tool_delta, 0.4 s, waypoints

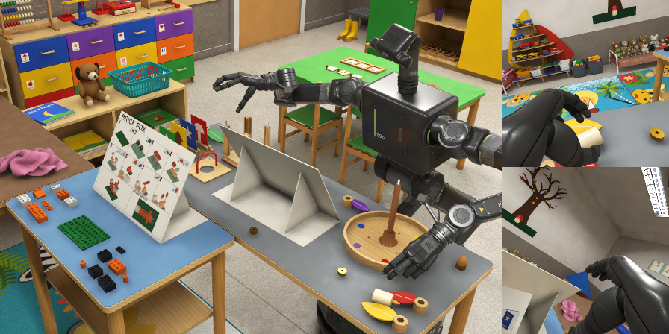R -65 749 1740, -73 64 -23, -61 -77 -19, 96, tips 15 -12 123, 21 106 124, 4 106 125, -13 107 122, -28 104 102. L 396 978 1133, -52 85 10, 56 26 79, 44, tips 15 -17 124, 24 -76 125, 6 -76 125, -10 -40 66, -21 -39 59. Base. Camera 1812, 1 51 86, 100 -2 0

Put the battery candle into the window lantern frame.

R500500500500500500500 L465496509511517491510t500505500i500496500m500495500r500500500l500500500 B500500500
